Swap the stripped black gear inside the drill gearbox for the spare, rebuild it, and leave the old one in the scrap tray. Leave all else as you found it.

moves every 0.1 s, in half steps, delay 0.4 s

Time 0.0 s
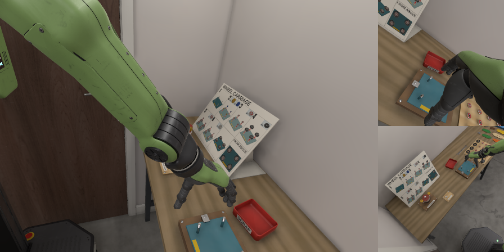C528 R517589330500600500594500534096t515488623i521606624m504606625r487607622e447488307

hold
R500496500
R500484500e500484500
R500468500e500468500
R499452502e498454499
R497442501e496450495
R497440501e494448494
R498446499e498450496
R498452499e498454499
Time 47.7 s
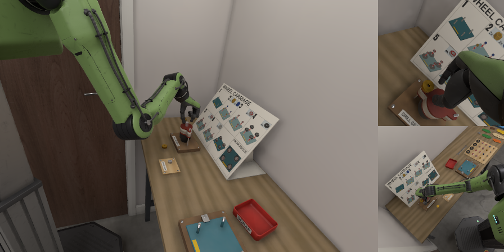C528 R509603457500600500584500555014t514527624i516568626m506544574r490540566e466568374

R472500493500492500500
R455498508500484500500
R449498530500476500500
R469500552500478500500
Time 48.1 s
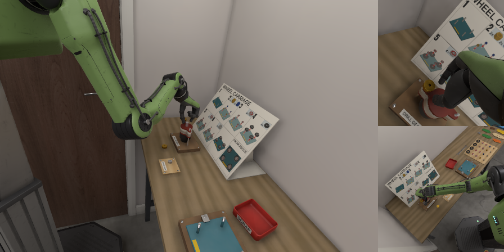C528 R508603457500600500584500555015t515526624i516568626m506544574r490540566e466568374

R494502561i502488498
R524500545500502500500i501488498
R550500514500514500500i500497499
R553500473500522500500i500501500
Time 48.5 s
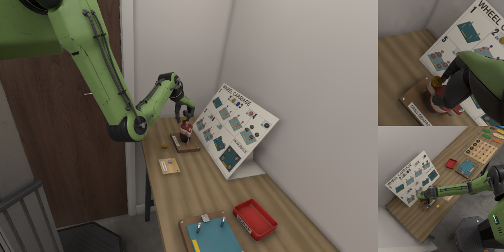C528 R501602458500600500578500563020t515526624i513579627m506544574r490540566e461570373

R536500447502522501500
R503502441t491506499
R473502451501498498500t487511499
R453502486500484500500t495506499
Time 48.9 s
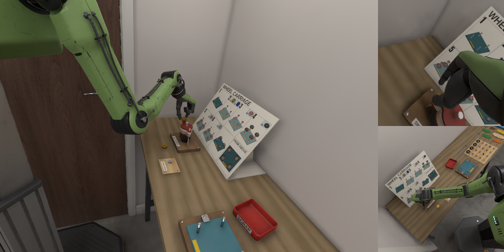C528 R504603467500600499577500564015t516525624i515566625m506544574r490540566e463569382

R446500524498476499500t500501500
R465498554500478500500t501499500
R492500565i502489499
R524500545500502500500i502488499
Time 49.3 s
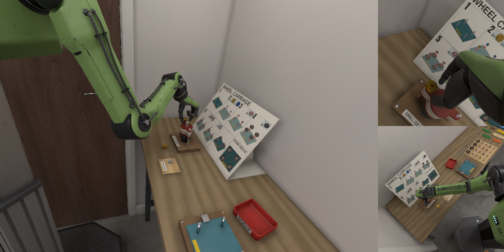C528 R506603457500600501582500557015t515525624i515568625m506544574r490540566e464569373

R550500514500514500500i500497500
R553500473500522500500
R535500446500522500500i499501500
R502502438t491505499
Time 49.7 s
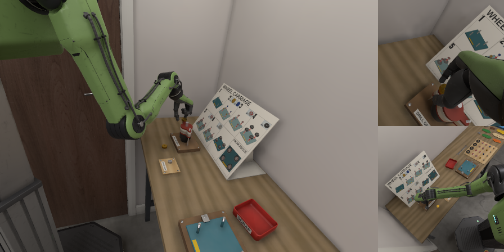C528 R500603465500600500574500567016t515526624i515570625m506544574r490540566e460571379

R473502451498498499500t487510499
R453502486500484500500t495506499
R446500524500476500500t499501500
R465500554500478500500t501499500
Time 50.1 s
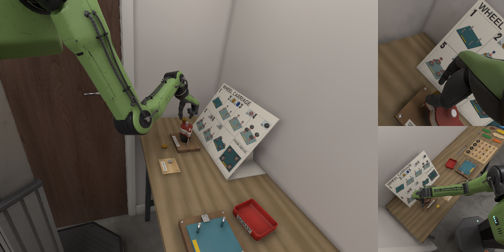C528 R507602463499600501582500557023t527517625i515567625m506544574r490540566e465569379

R491500567i502490499
R524500545500502500500i502488499
R550500514500514500500i500497500
R554500472500522500500
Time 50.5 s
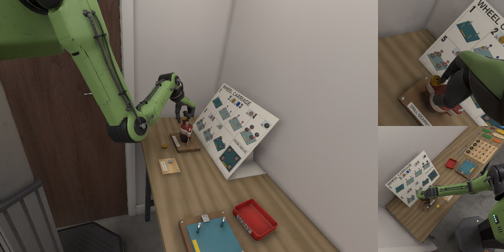C528 R502602458500600500578500563019t514527624i513577626m506544574r490540566e462570373

R536500447500522500500i500501500
R501502440t491505500
R473502451498498499500t489510499
R453502486500484500500t495507499
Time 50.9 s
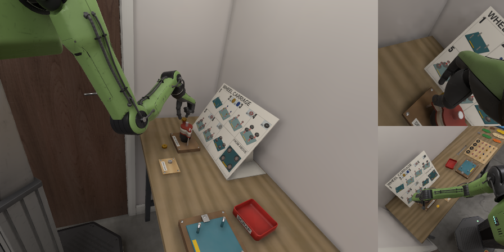C528 R504603467500600500577500564015t516525624i515567625m506544574r490540566e463569382

R446500524500476500500t499502500
R465500554500478500500t500499500
R492500565500486500500t501499500i502489499
R524500545500502500500i501488499
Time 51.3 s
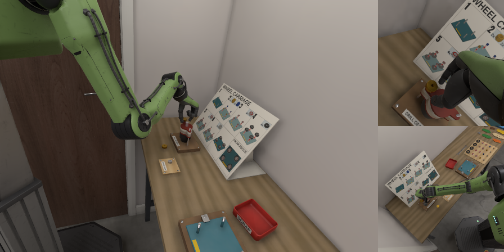C528 R506602457500600500582500557016t516525625i516568625m506544574r490540566e464569373

R550500514500514500500i500497500
R553500473500522500500
R538500448500524500500i500501500
R514502445t490505499
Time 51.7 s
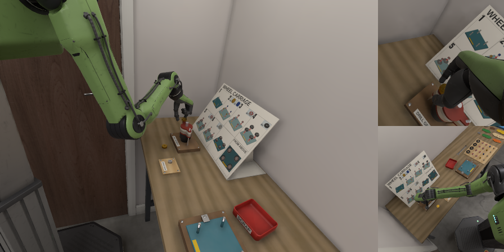C528 R500603465500600500574500567016t515526624i515570626m506544574r490540566e460571379

R497502459t487510499
R494502478500500500500t492509499
R496500495t499502500
Rt500499500
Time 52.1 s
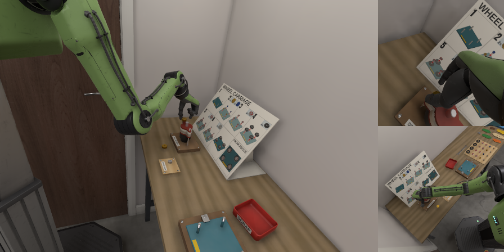C528 R508602463499600500582500557023t528517625i515567626m506544574r490540566e465569379

R496498502t502498500
R498500496
R489502491500496500500
R477502491500492500500
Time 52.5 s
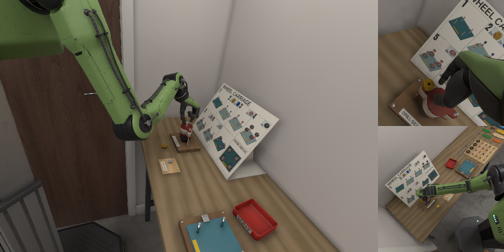C528 R508603457500600500584500555013t513527624i515567625m506544574r490540566e466569374

R460500509500484500500
R451498531500478500500
R469500552500478500500
R493502563i502489499
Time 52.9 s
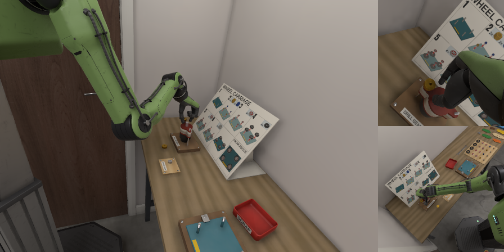C528 R507603457500600500583500556015t515526624i515567625m506544574r490540566e465569373

R524500545500502500500i501488498
R550498514500514500500i500497499
R553500473500522500500i499500500
R533500448500522500500i500502501
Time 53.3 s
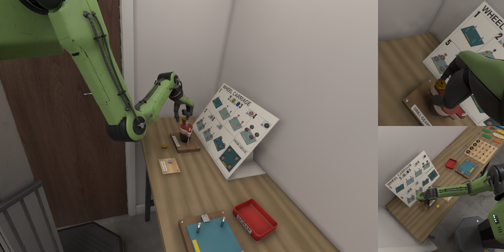C528 R500603461500600500576500565020t515526624i514576626m506544574r490540566e460571376

R501502440t490506499
R474502450501498498500t487511499
R453502486500484500500
R446500524500476500500t500501500
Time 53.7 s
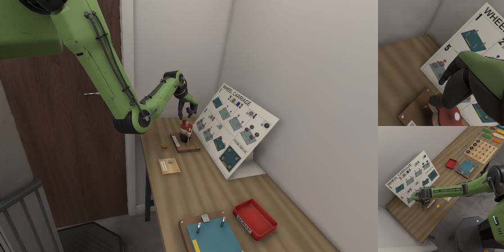C528 R507602466500600500580500560020t524520625i515567625m506544574r490540566e464569382

R465500554500478500500
R492500565t501499500i502489498
R526500546500502500500t501499500i502488498
R550498514500514500500i500497499
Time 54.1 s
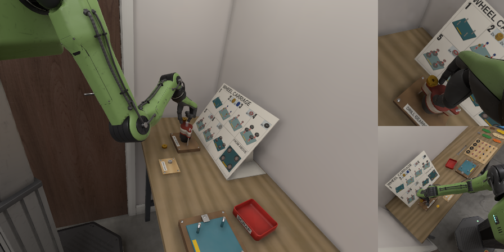C528 R504603456500600500580500559014t514527624i515568626m506544574r490540566e463570372

R553500473500522500500
R535500446500522500500i499501501
R503502441t490506499
R473502451498498499500t487511499
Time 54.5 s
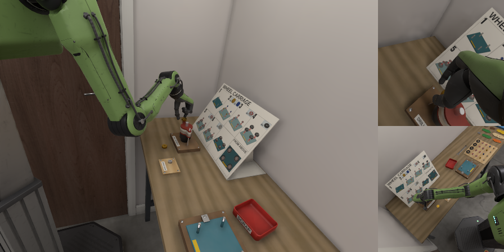C528 R502603467500600500575500566014t515526624i516567625m506544574r490540566e461570381

R453502486500484500500t495506499
R446500524500476500500t500501500
R467500552500478500500t501499500
R492500565i502490498
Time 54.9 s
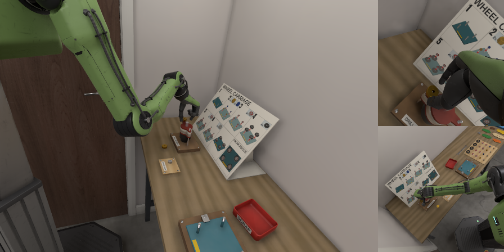C528 R508602460500600500583500556020t518521625i515568626m506544574r490540566e466569376

R524500545500502500500i502488498
R550498514500514500500i500497499
R554500472500522500500
R535500446500522500500i500501501
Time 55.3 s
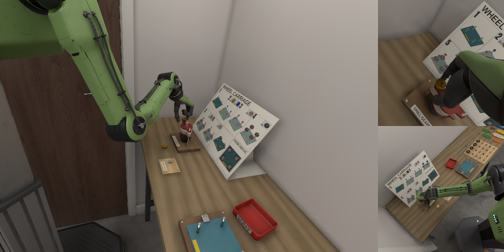C528 R500602461500600500576500565019t514527624i514577627m506544574r490540566e460571376

R501502440t490506499
R475502452500498500500t489511499
R453502486500484500500t495506499
R446500524500476500500t499501500
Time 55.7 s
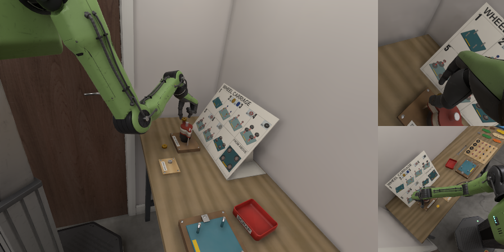C528 R507602466499600500580500560020t524521625i515567625m506544574r490540566e464569382

R465500554500478500500t500499500
R492500565500486500500i502490498
R524500545500500500500t501499500i501488498
R550500514500514500500i500497499
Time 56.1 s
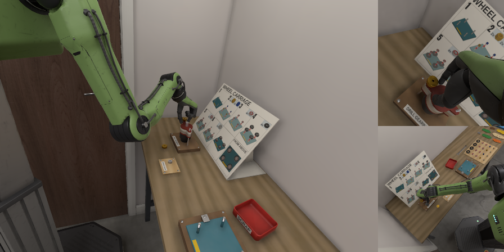C528 R504602457500600500581500559014t515527624i515568626m506544574r490540566e463570372

R554500472500522500500i499500500
R535500449500522500500i500501500
R505502449t490506499
R482504471500498500500t489512499
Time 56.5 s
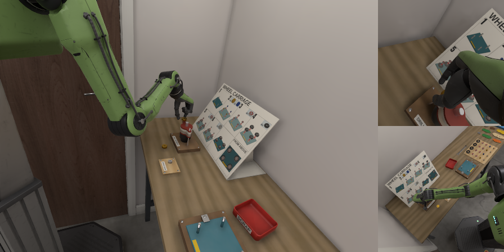C528 R502602467500600500575500566014t515526624i515567625m506544574r490540566e461570381

R474504501502494501500t496506499
R481502521503496502500t500501500
R488500521503498502500t501499500
hold
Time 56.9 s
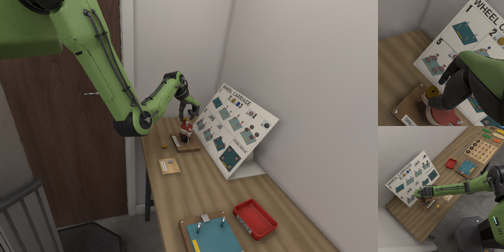C528 R508602460500600500583500556019t517522625i515567625m506544574r490540566e466569377

hold
Rt500504500i499498500
Ri499497500
Rt500504500i500497500
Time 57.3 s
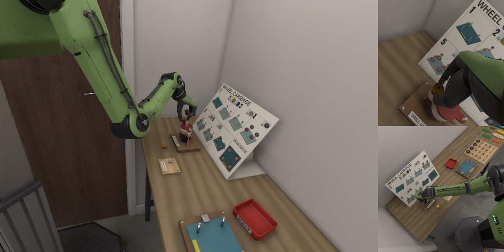C528 R504603462499600502581500558014t514527624i515567625m506544574r490540566e463570377

Rt500499500i500496500
Rt501500500i501500500
Rt501509498i501493498m500500499r500500499
Rt502518495i502485495m500500497r500500497
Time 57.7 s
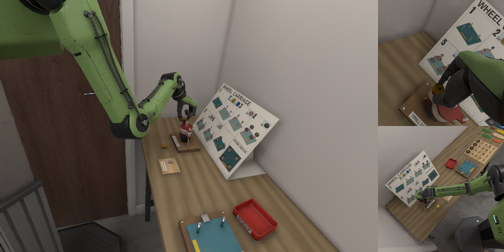C528 R504603462498600502581500559012t515528624i515566625m506544574r490540566e463570377

Rt502524492i503479493
R499498502t502522492i503480493m500500497r500500497
R499496502495492497500m500500497r500500497
R498494503492484493500i503480493m500500497
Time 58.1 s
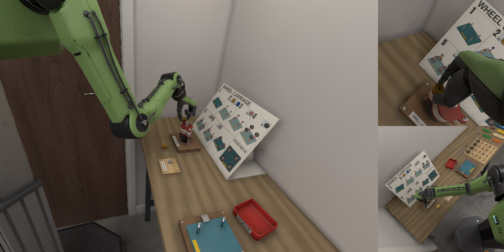C528 R504603462498600502581500559010t515529624i516565625m506544574r490540566e463570377

R499494502494488494500m500500497r500500497
R499494502
R500492500t503521493i504479492m500500497r500501497
R500490500500502500500
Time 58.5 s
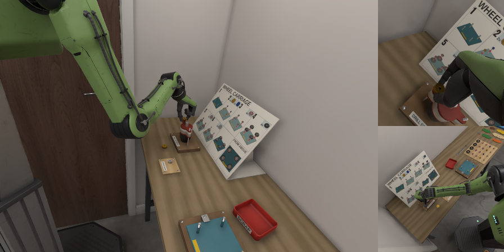C528 R504603462499600501580500560008t514531624i515564625m506544570r490541562e463570377

R500488500502506501500m500500497r500501498
R500486500502510504500
hold
R500496500m500501499r500501499
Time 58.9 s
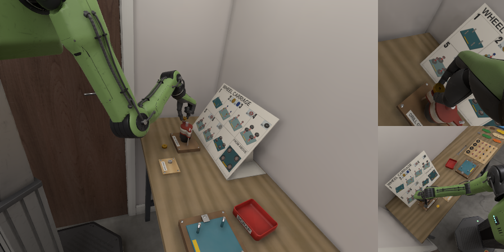C528 R504601462502600498577500564008t514531624i515564625m506544567r490541558e463570378

hold
hold
R485500491500498500500
R466500482500492500500
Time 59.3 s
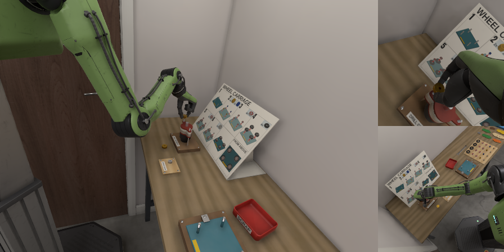C528 R504599462500600500580500561008t514531624i517564625m506544564r490542556e464569378

R442500468500486500500
R426500460500482500500t504521492
R417512455500478500500
R419526456500476500500
R429550462500476500500
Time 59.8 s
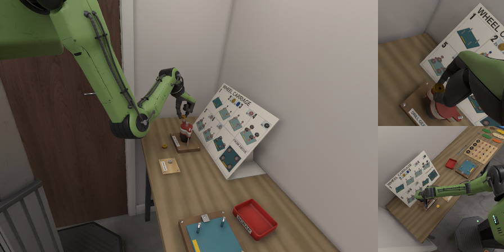C528 R501599460500600500578500562008t514531624i517564625m506545563r490543556e462570376

R446572470500478500500
R463588480500482500500
R477592488500488500500
R488580493500492500500
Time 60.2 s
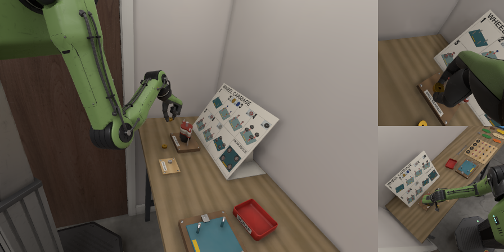C528 R486601451500600500568500573008t516531624i517564625m506545563r490543556e452572364

R491562495500494500500
R495542497
R498528499t502516495i501484494
R500516500500500500500t501505499i500494499
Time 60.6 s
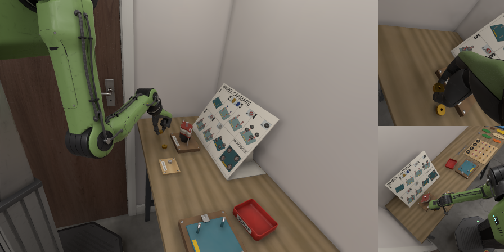C528 R478617447500600500558500581008t516531624i517564625m506545563r490543556e443573356

Rt500499500i501501500
Rt500498500i502502500
Rt500498500i501503500
Rt500497500i500504500
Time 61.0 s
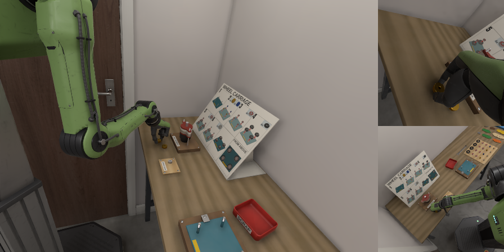C528 R477628446500600500556500583008t516531624i516564625m506545563r490543556e441573355

Ri500504500
Ri500504500
hold
hold
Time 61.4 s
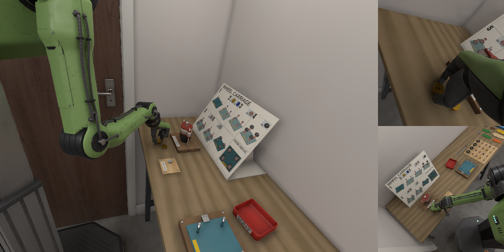C528 R477628446500600500556500583012t516528624i517566625m506545563r490543556e440573356

R499482502i500502501
R499460502500502500500
R500432500500504500500t500498500i499499500m500499504r500499503
R501416498500506500500m500498507r500499505
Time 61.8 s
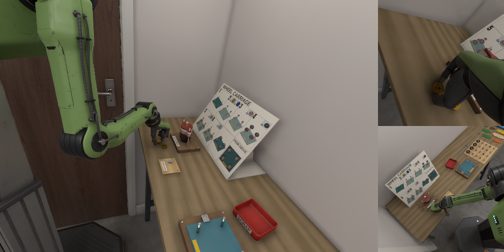C528 R477628446500600500556500583017t516526624i517570625m506545563r490543556e440573356

R509404501500510500500t500498500m500498507r500499506
R519402504500516500500i499500500m500500506r500499506
R539414509500522500500m500501504r500499505
R560432513500530500500m500500502
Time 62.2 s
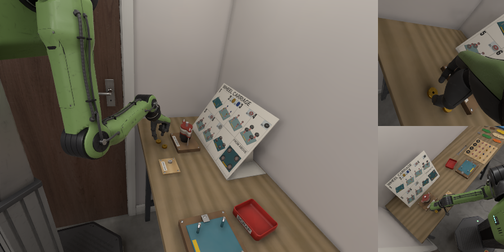C528 R477619446500600500557500582017t516525624i516571626m506544565r490542557e441573355

R580458515500534500500t500499500m500500502
R589478516500536500500r500500501
R590492514498534499500
R585496513498532499500
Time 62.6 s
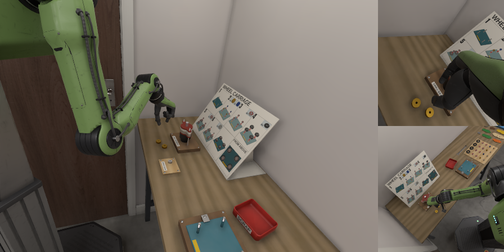C528 R482600447500600500567500574018t515524624i515570625m506543573r490541565e449572358

R568498510500524500500
R549498508500518500500
R527498502
hold
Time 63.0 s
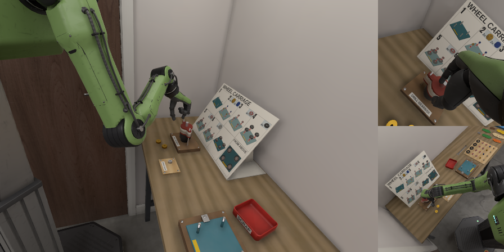C528 R499596450500600500583500556019t515523624i515570625m506543574r490541566e462569366

hold
hold
R500500500
hold
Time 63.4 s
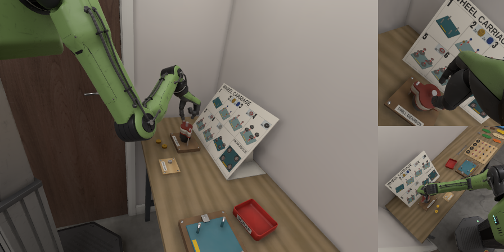C528 R508596452500600500589501546019t515523624i515570625m506543574r490541566e468567371

Rt500499501i500502501m500500501
Rt499492502i501511502m499501512
Rt500480502i503522502m498512533
Rt500471499i507528498m498542546
Rt500474497i506522496m499554537
Rt500484497i505512497m502546516
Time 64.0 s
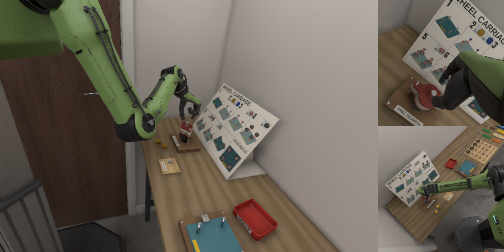C528 R508596452500600500589500546020t515523624i515571626m506543574r490541566e469567370

Rm502527502
hold
hold
R500514500500496500500t500508501i500491501m501490500
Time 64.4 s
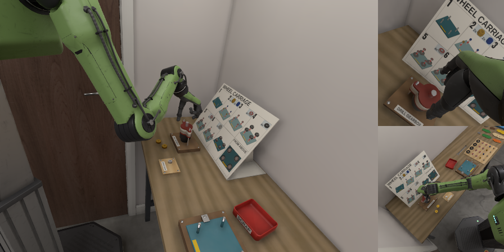C528 R508596452500600500589500546079t515495625i521598627m504580623r490541566e469567370

R500530500500494500500t500511501i500488501m500488500
R498540499500492500500t500514501i500487500m500488500
R498540499500492500500t500507501i500497500m500499500
R498536499500494500500t500508501i500498501m500496500r500500499
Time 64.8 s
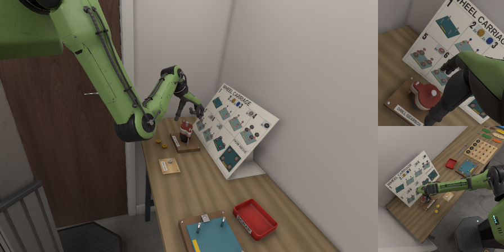C528 R508596452500600500589500546096t515488623i523606624m506606625r490541566e469567370

R500528500500496500500t500502500i500496500r500499500
R500514500i500497500m500495500
Rt500501499i500498499m500496500r500500501
R500500500t500501500m500498500
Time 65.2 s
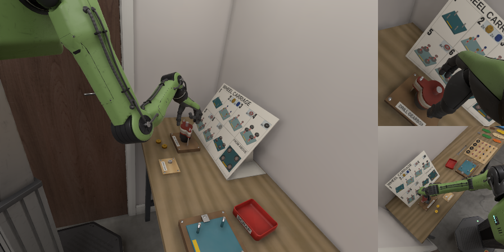C528 R508603452500600500586500551076t515502625i523592625m506594625r490541566e467568368

Rt500511500i500494500m500494499r500501498
Rt500504500i500498500m500498500r500500499
Rt500512499i500494500m500494499r500500498
Rt500495499i500502500m500502500r500500501
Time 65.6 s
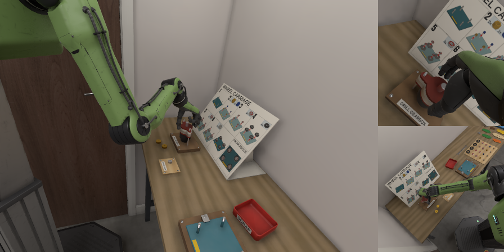C528 R508607452500600500585500552069t515505625i523589626m506589625r490540566e466568368

Rt500493499
R501498503t500492500
Rt500497500
Rt500501500
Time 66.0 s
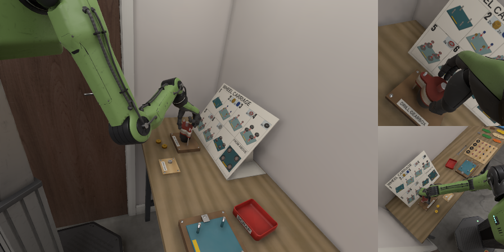C528 R508607451500600500585500552058t515511625i523585625m506585625r490540565e466568368

Rt500502500
Rt500507500i500495500m500495500
hold
Rt500506500i500495500m500495500
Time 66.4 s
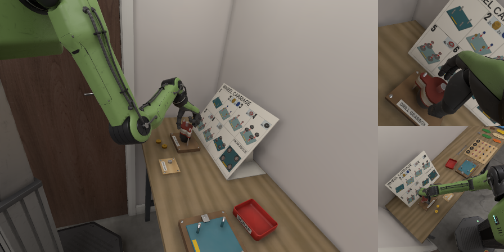C528 R508606452500600500585500552067t515505624i523587625m506587625r490541566e466568368

Rt500500501i500495500m500495500
R500500500i500495500m500495500
Ri500495500m500495500
Rt500499500i501500500m500501500
Rt500508499i500498499m500498499r500500499
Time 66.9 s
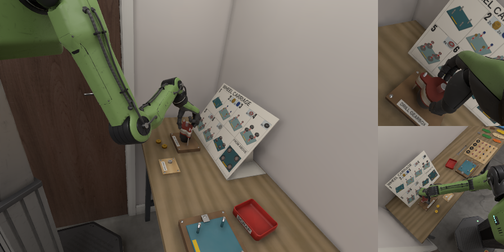C528 R508606452500600500585500552057t515510624i523582625m506582625r490541566e466568368

Rt501516498i499494499m500494499r500500497
Rt501521497i499490499m500491498
Rm500491498r500500497
Rt501520497i499487498m500488497r500500497
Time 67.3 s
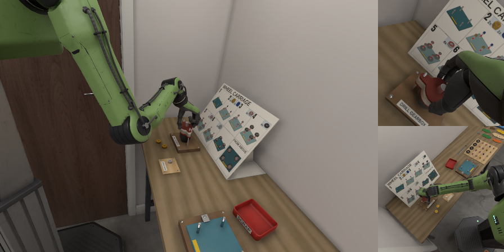C528 R508606452500600500585500552055t515509625i524578626m506578625r490541566e466568368

hold
Rr500500497
hold
R500490500t501521497i499489499m500490498r500501497
